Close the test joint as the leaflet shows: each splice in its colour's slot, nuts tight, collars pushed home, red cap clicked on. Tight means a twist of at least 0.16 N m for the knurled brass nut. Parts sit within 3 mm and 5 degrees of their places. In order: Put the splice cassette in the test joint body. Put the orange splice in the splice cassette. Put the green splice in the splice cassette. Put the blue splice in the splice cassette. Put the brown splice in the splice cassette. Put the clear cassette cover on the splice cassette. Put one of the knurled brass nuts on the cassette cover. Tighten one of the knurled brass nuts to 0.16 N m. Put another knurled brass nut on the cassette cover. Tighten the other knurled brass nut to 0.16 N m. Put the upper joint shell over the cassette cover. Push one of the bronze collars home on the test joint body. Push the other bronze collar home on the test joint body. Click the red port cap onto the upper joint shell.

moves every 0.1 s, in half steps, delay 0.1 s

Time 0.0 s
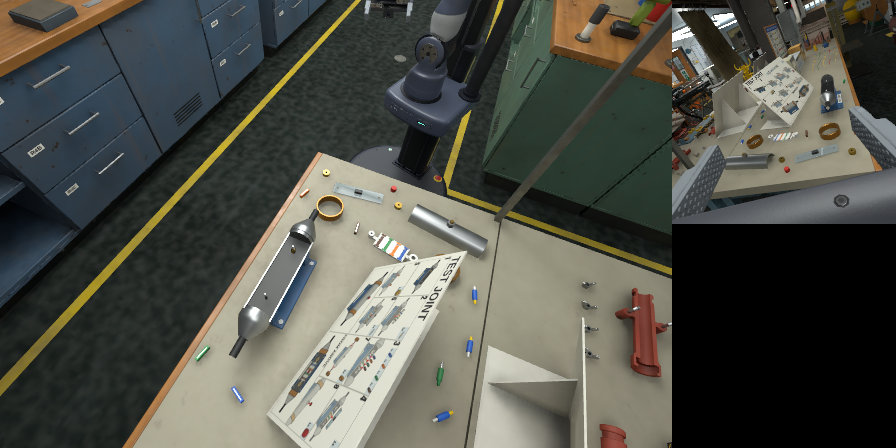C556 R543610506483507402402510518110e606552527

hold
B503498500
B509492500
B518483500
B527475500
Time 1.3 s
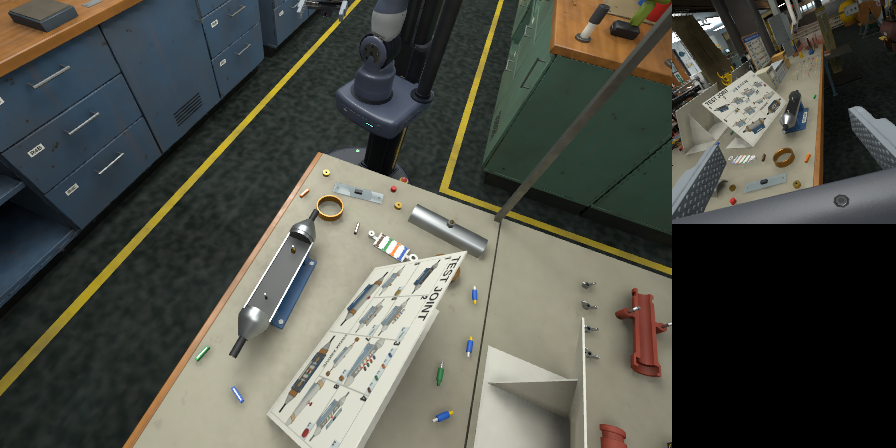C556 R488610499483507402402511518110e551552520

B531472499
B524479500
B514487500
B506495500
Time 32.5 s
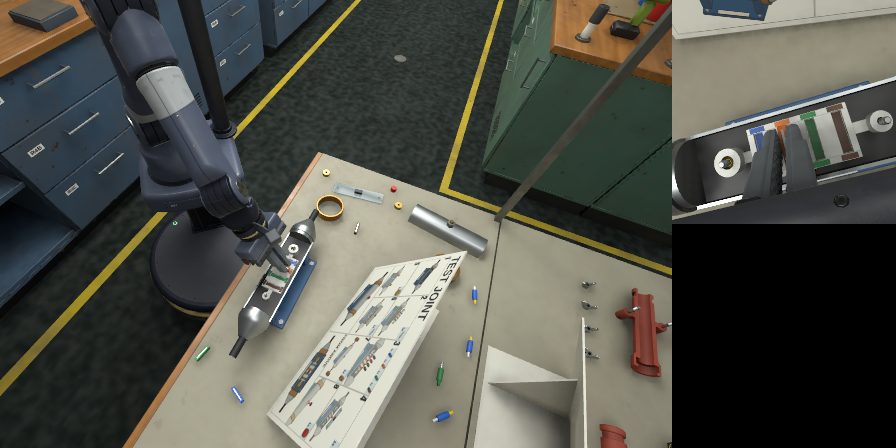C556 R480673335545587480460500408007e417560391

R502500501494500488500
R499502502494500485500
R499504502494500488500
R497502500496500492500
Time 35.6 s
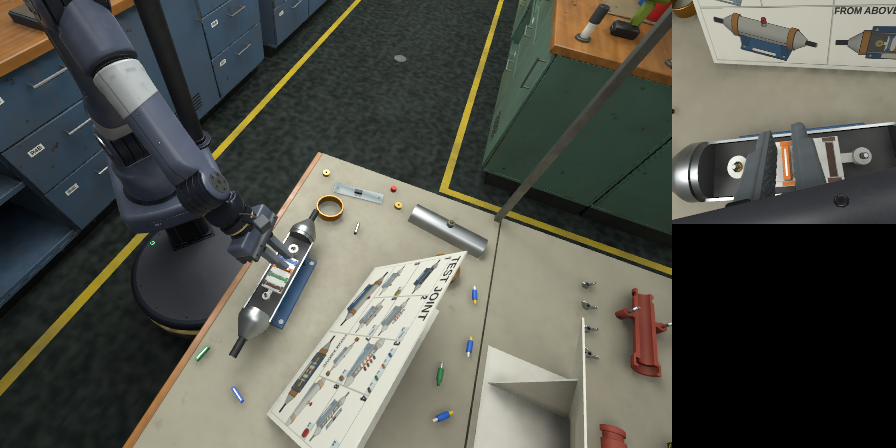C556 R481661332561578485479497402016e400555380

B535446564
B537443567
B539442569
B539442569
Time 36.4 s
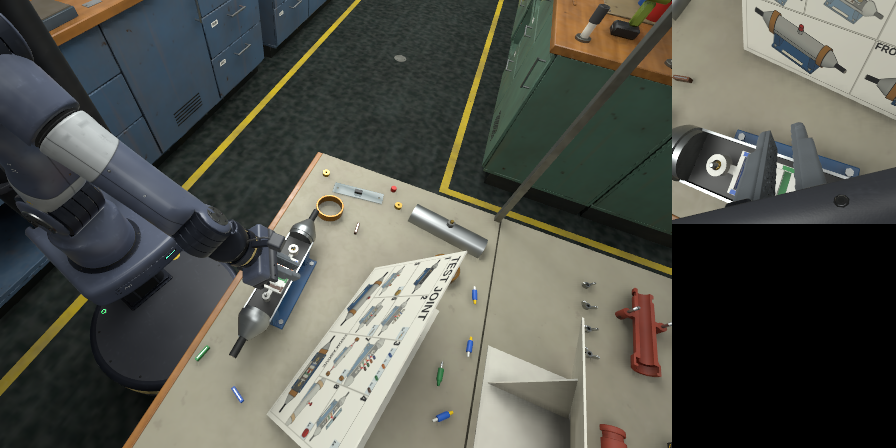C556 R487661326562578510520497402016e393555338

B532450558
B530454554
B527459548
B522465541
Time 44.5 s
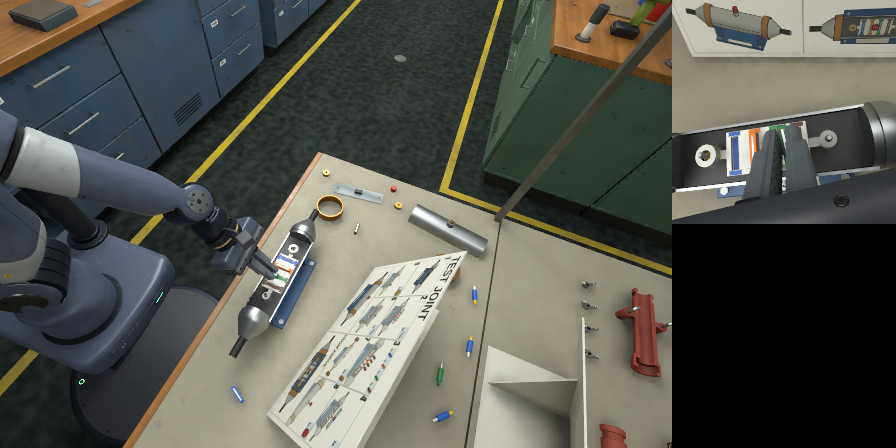C556 R474665327557580479466499406007e390553321

R510506512504514502500
R504502504502506502500
hold
hold
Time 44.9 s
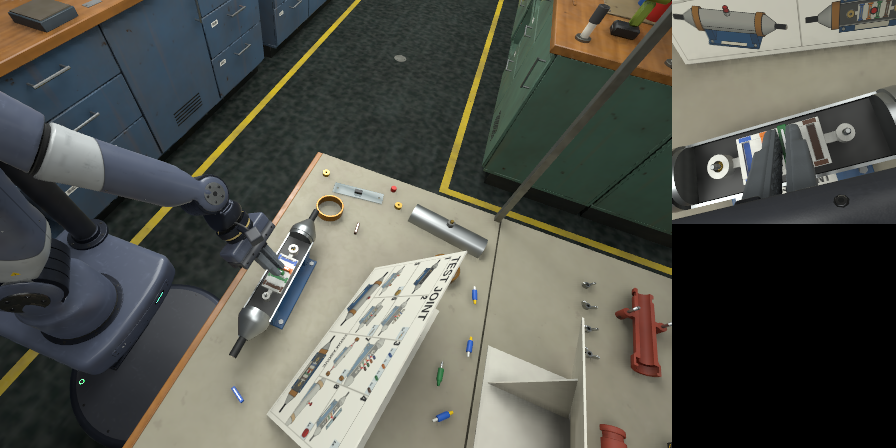C556 R475666329554581476460500408007e393554322

hold
hold
hold
R500498496
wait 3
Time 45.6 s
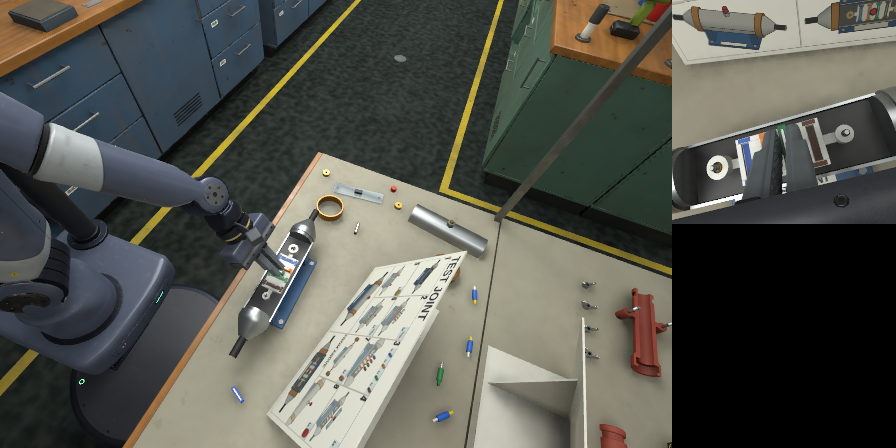C556 R476665329554581477460500408007e392554322

R500508498498500494500
R500518500496500490500
R500522500496500490500
R500520500496500492500
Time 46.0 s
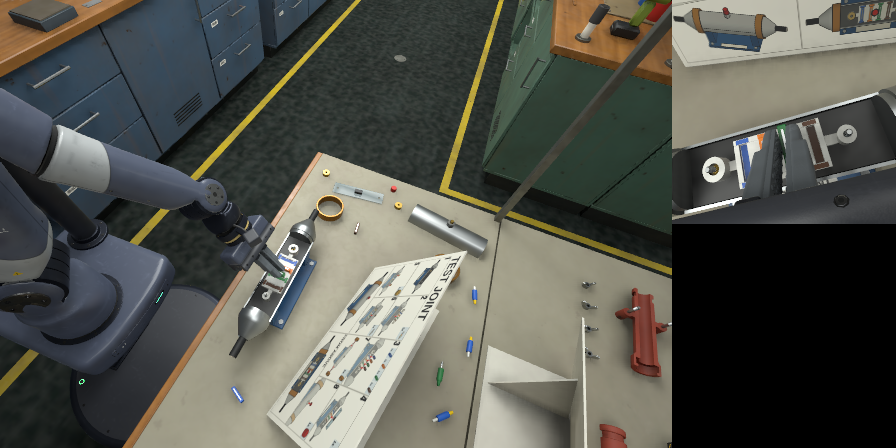C556 R476669329558577474460500408007e395555324

R498516500496500494500
R498514500498500496500
R498510498
R498506498
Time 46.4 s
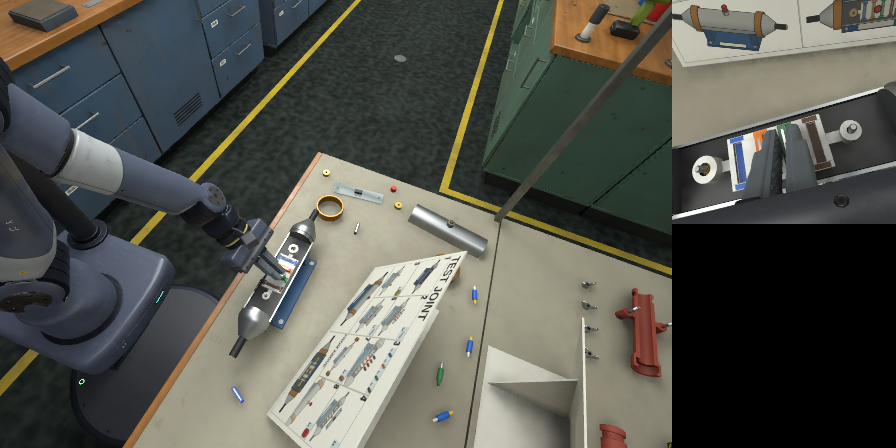C556 R476672329561575473460499408007e399556326

R494502500
R490502502
R494502500502500504500
R498504498504500510500
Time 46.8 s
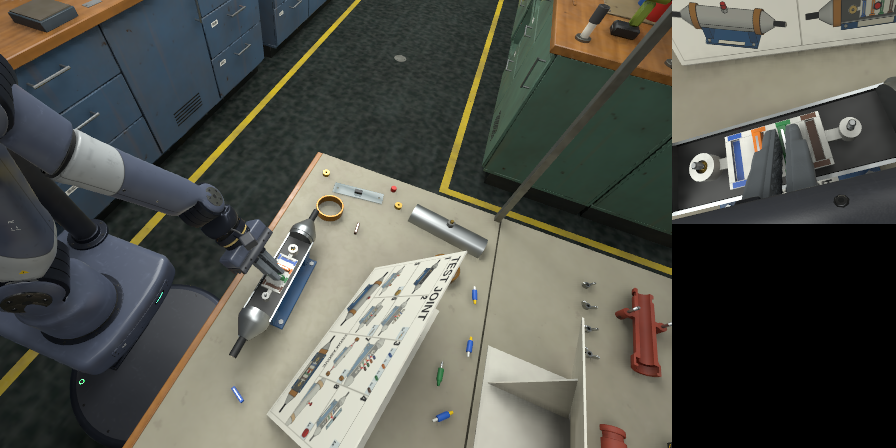C556 R475672329560575473460499408007e399557326

R500506498506500514500
R502506498506500512500
R502504498504500508500
hold
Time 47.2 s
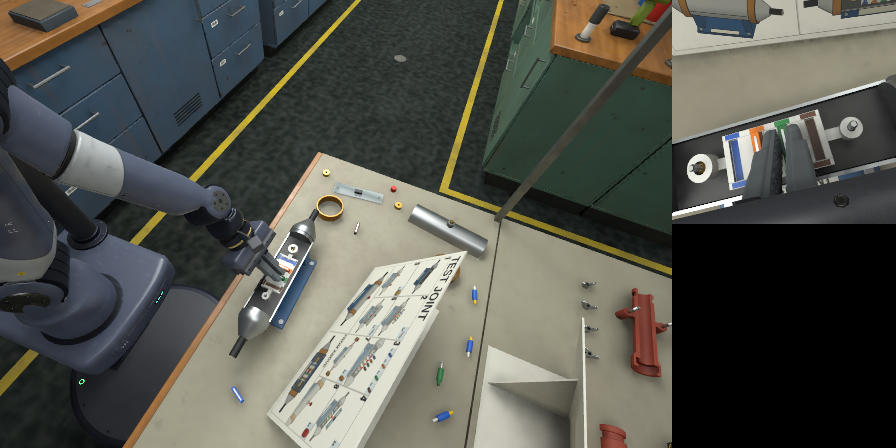C556 R475673329553581476460499408007e399556325

hold
hold
R500502498500500500509
hold
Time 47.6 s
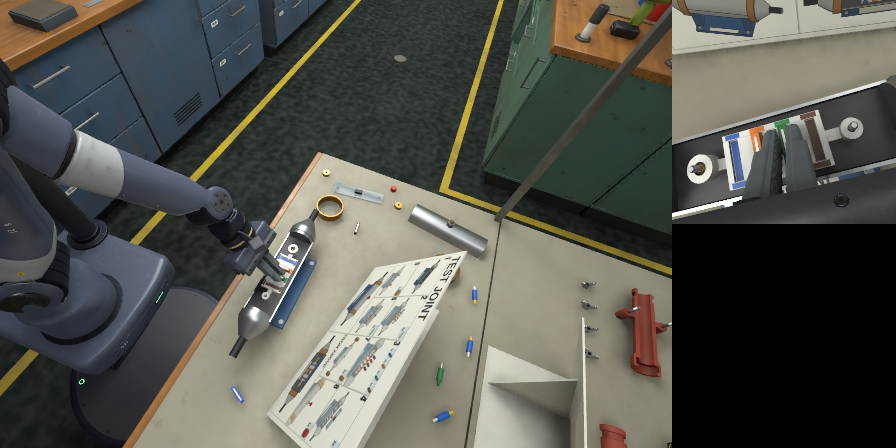C556 R476673329553581476460499408011e399556325

hold
hold
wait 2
R500476494
R498450486500502498500
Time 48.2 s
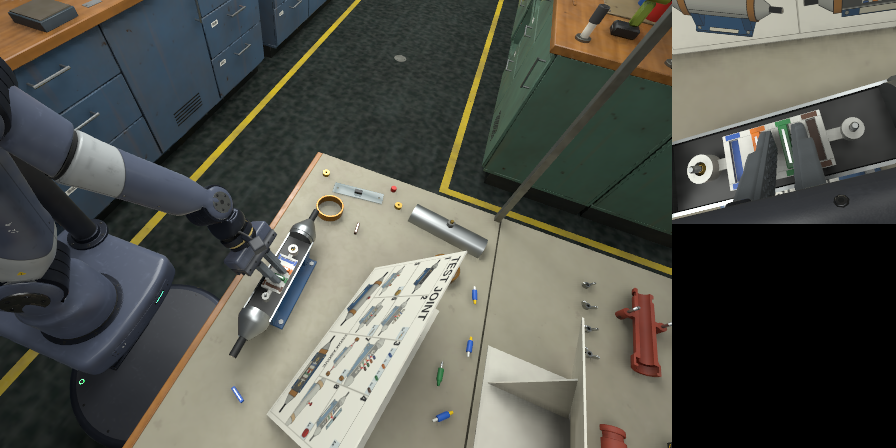C556 R476672328553581476460499408016e398556324

R489442458502510492500
R482450431504514490500
R484460429500498490500
R488470438492478490540
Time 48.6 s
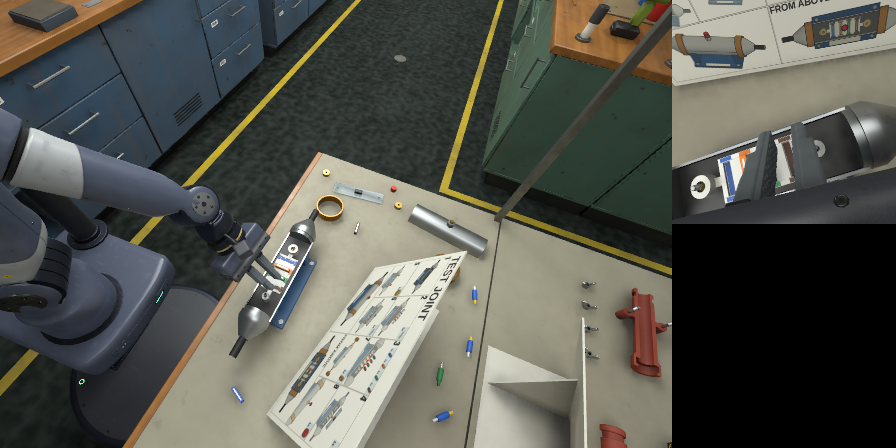C556 R473661317557578475457503410016e385552317

R488478444488468490540
R486480442488466490540
R484482440488468490533
R484484438488470492500
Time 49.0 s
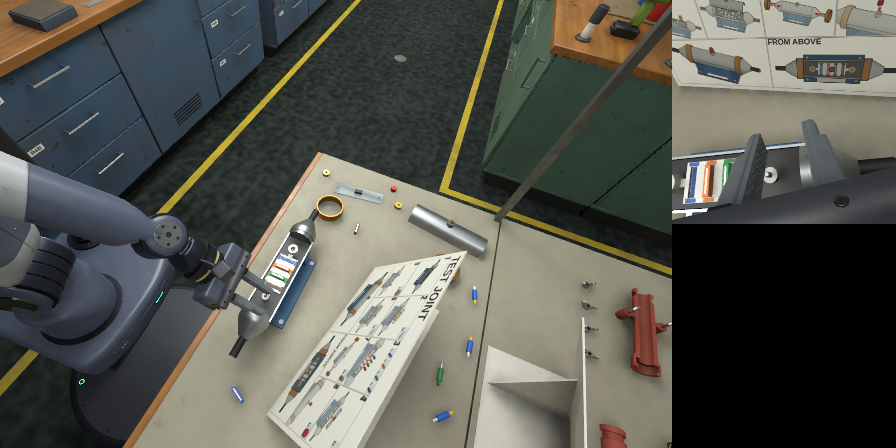C556 R471657305568572484480497402043e376551313

R482490439486472496500
R484492440486474498500
R484498440488474500500
R484502440488474502500
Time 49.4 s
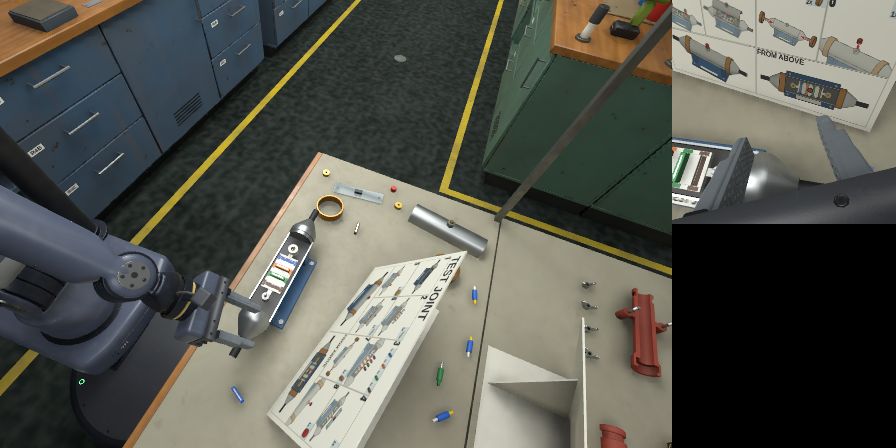C556 R467655292572569493501488401058e373550312

R482510441488472504500
R482518443490470506500
R482526447494470510500
R482534451496468512500
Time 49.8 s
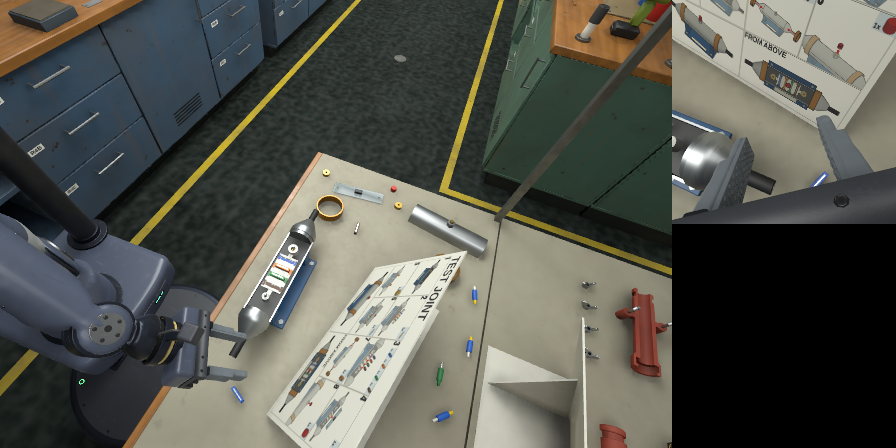C556 R464659280569573504524482405058e378551307

R485538460498466512500
R487540468502466512500
R487540478504466512500
R489542484504466512500
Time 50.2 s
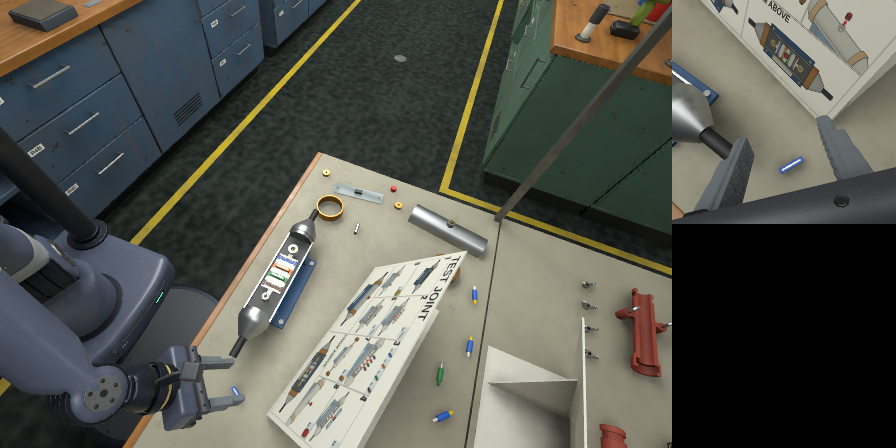C556 R461667273559578522549487414058e388555295

R490546490506470510500
R492550492508478510500
R494552496510488510500
R496548498508496510500
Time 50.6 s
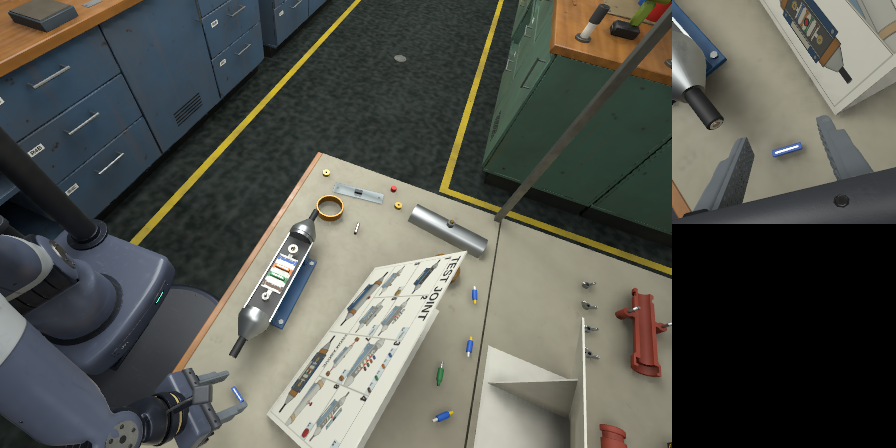C556 R459678271548580536564496423058e398561283

R498528500504500506500
R498510500
R498500500
hold
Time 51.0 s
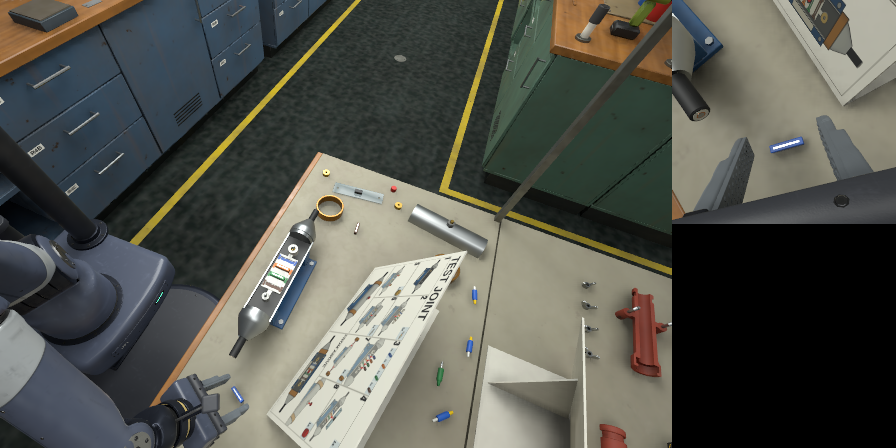C556 R459682271545581538564499424058e401563280

hold
hold
hold
R500498502
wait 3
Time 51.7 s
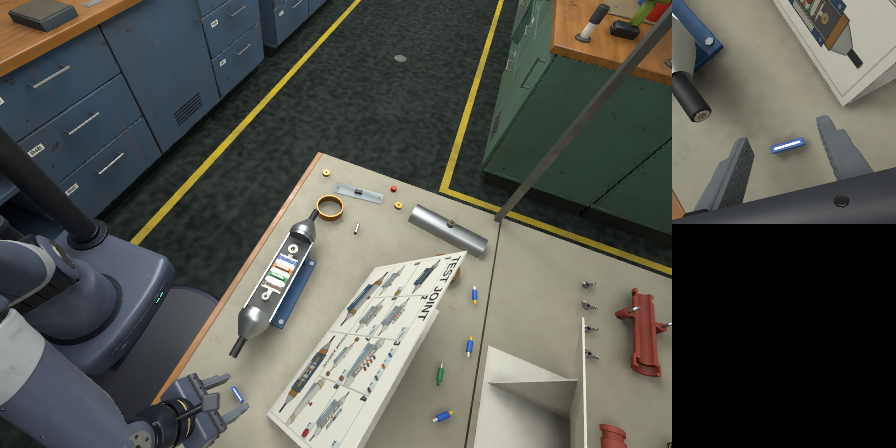C556 R459682271546581537564499423058e401563280

R500524506502498500494
R500548512502494502500
R500548510
R500534502
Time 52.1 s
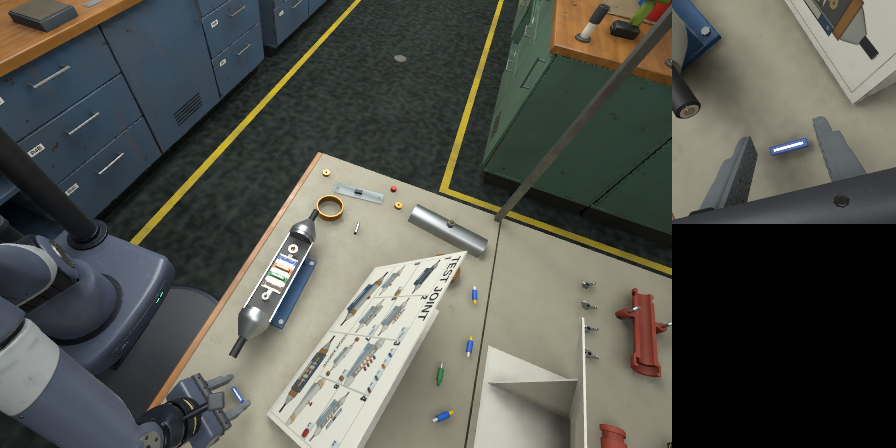C556 R459690273544581539566501425052e406567276

R498518500
R498506500
hold
R500498500500500500480
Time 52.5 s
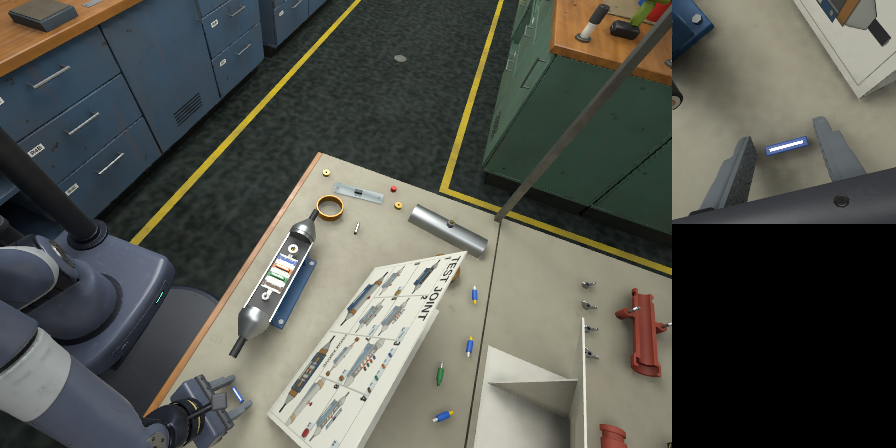C556 R459692273544581539566501425052e407568275

hold
hold
hold
hold
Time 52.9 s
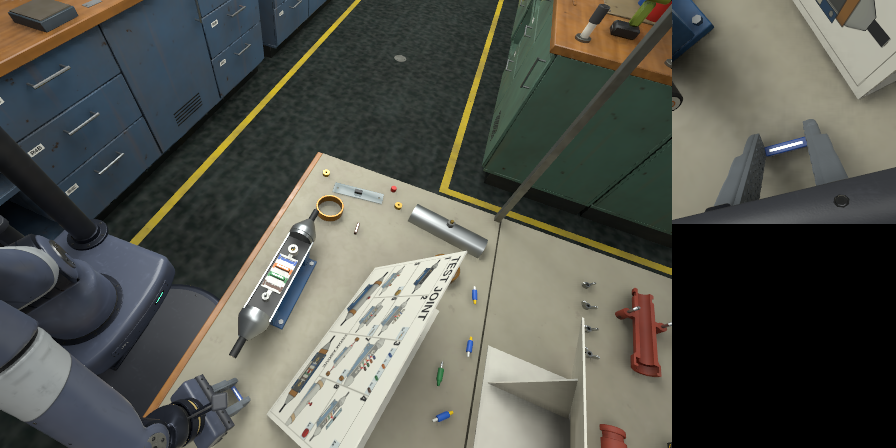C556 R459692273544581539566501425035e407568275

R498492500
R498482500500500500495
R498468500
R498460500
R498462500
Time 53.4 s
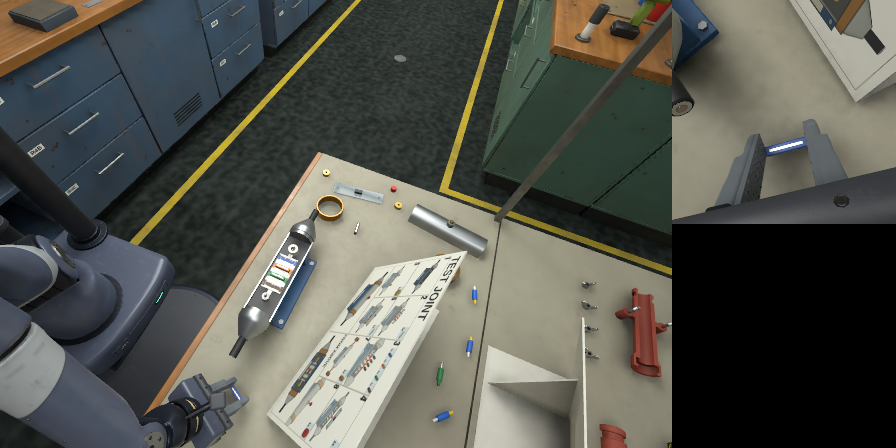C556 R459687273544581539566501425035e404565278

R500470500
R500484500
hold
hold
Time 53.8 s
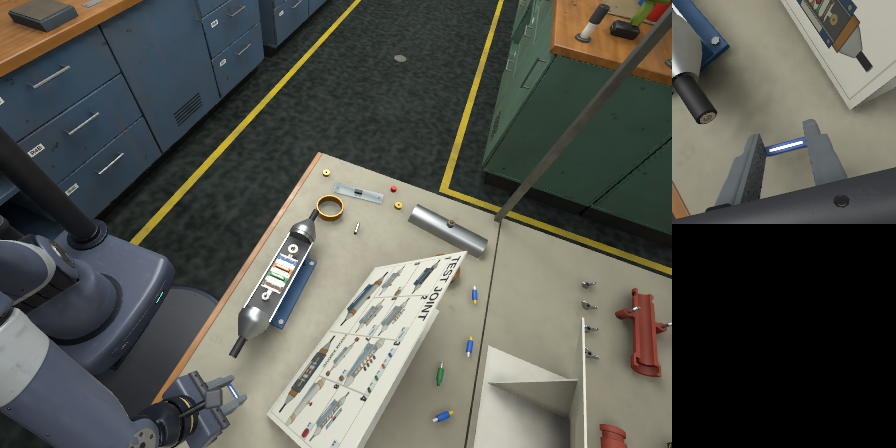C556 R459682273544581539566501425035e401563281

R500474502496500494500
R502448506490498490500
R507428516488496486500
R513418530488494486500
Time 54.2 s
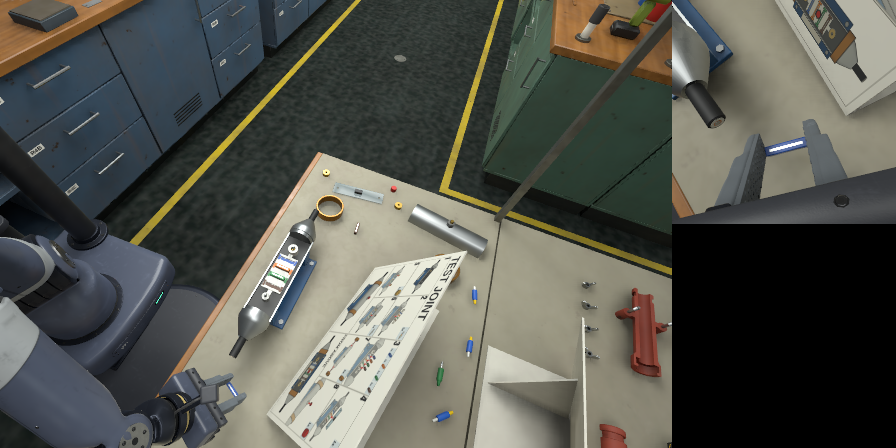C556 R460675274547581536567494426035e395558288

R518420549490492488500
R522430569494490490500
R527450583498486494500
R527468591502482496500
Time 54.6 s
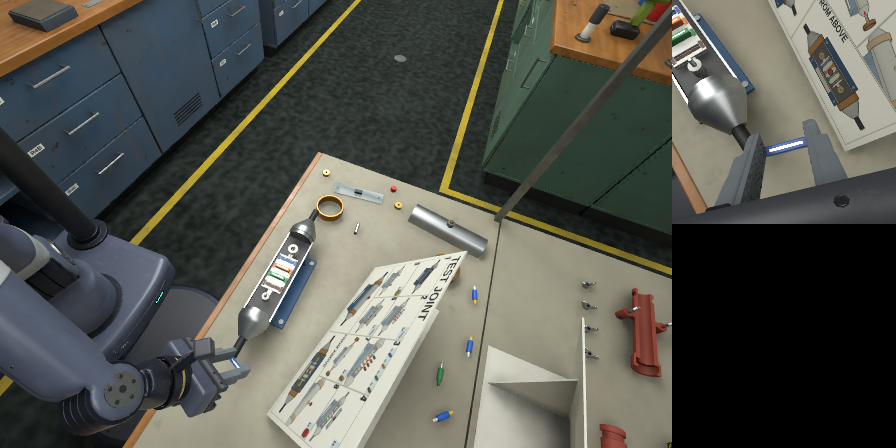C556 R464659286552579533570483431035e385553302

R529482597504482500500
R529494599506482504500
R529504601506480506500
R527512599506480508500
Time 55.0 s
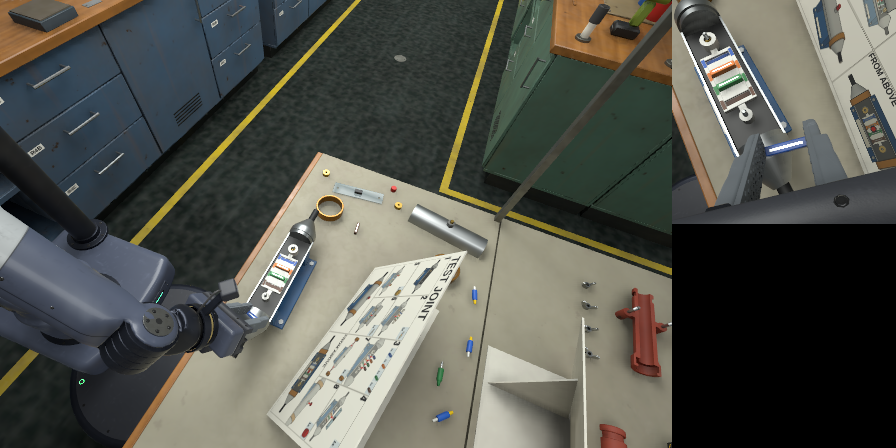C556 R470656307545579542580486441035e387553306

R525518597506482510500
R527524597506484512500
R525530593506484512500
R523534585504484510500
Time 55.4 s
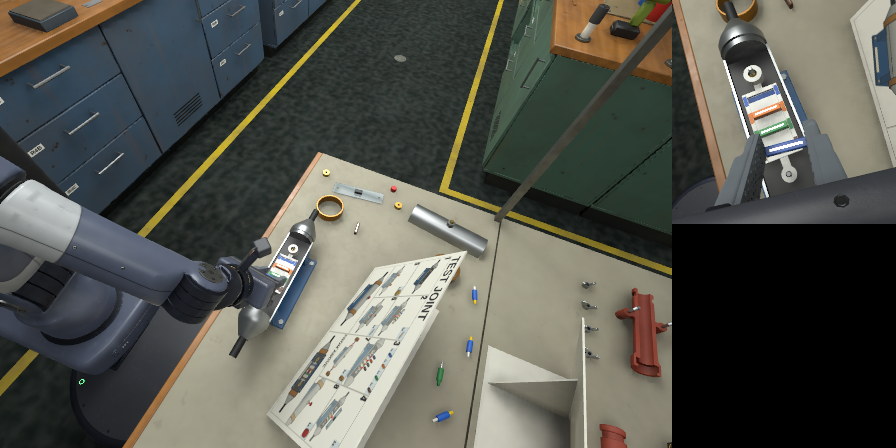C556 R476660329533580550587494452035e398555309

R518534567502486508500
R512532548502488506500
R505520524
hold
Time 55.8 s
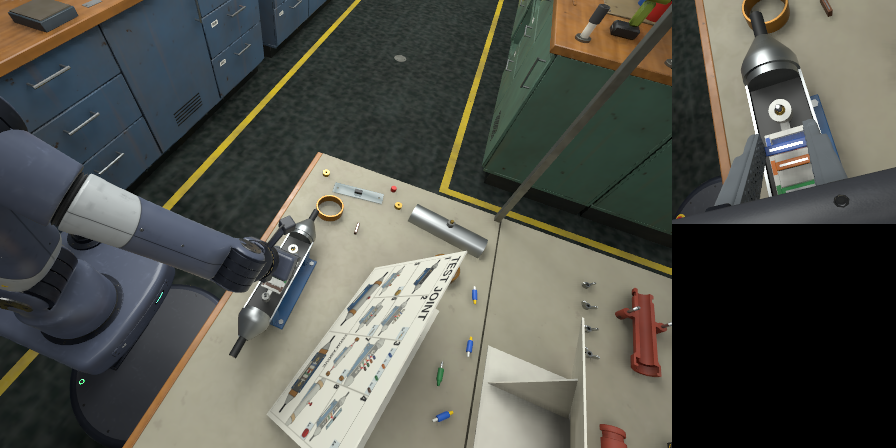C556 R479667342523581554592500461035e407559312

hold
hold
hold
hold
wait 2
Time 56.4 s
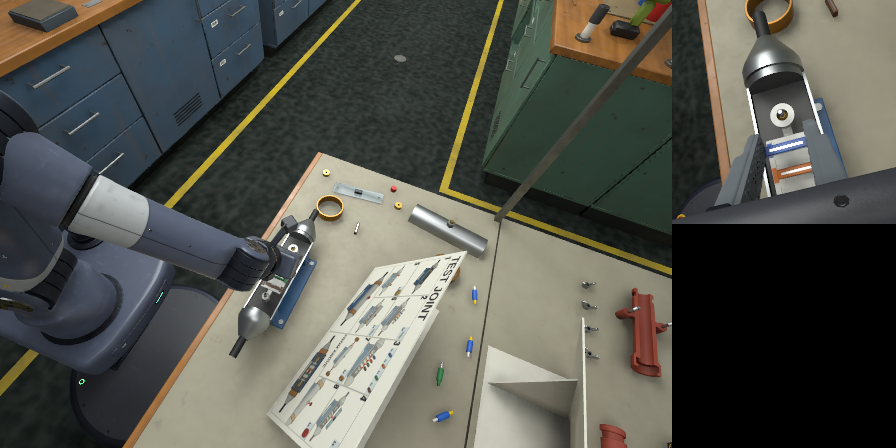C556 R479667342523581554592500461035e407559312

R498498498
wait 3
R500510502
R502518504
R502520502
R500514500
